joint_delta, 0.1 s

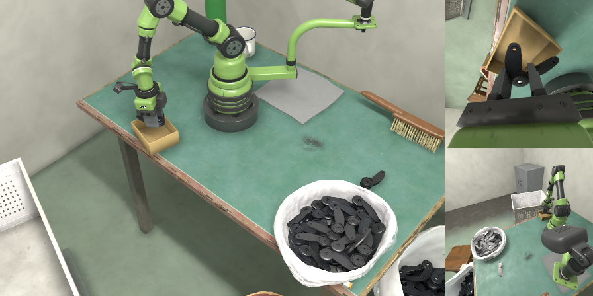R joints 67 41 124 2 21 -155, 103 -229 87, 1 7 -100, -97 25 0, 33. Camera 1303 -21 1165, -70 -1 -71, 3 100 -4

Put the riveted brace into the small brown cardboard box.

R501557489553447448467
